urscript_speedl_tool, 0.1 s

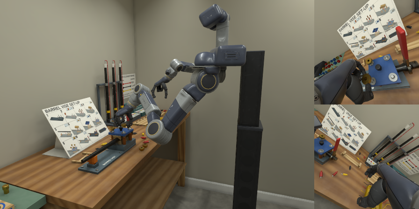R 15 226 1398, 0 100 1, -93 0 37, 69, tips 15 5 125, 24 89 126, 6 89 126, -10 40 66, -21 39 59. L -196 355 1124, 1 100 0, 100 -1 -4, 14, tips 17 -26 107, 18 -65 108, 7 -45 63, -10 -42 56, -22 -41 51. Base. Camera 501, 0 20 98, 100 2 0

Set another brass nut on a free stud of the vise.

speedl(in_tool([-0.001, -0.005, -0.002, 0.00, 0.00, 0.00]), a=5) # right
rq_move(72) # right
set_thumb([0.000, 0.000, 0.000]) # right
set_index([0.000, 0.000, 0.000]) # right
set_middle([0.000, 0.000, 0.000]) # right
set_ring([0.000, 0.000, 0.000]) # right
set_little([0.000, 0.000, 0.000]) # right
speedl(in_tool([0.001, -0.004, 0.056, 0.00, 0.00, 0.00]), a=5) # left
rq_move(255) # left
set_thumb([0.000, 0.000, 0.000]) # left
set_index([0.000, 0.000, 0.000]) # left
set_middle([0.000, 0.000, 0.000]) # left
set_ring([0.000, 0.000, 0.000]) # left
set_little([0.000, 0.000, 0.000]) # left
set_base([0.000, 0.000, 0.00])
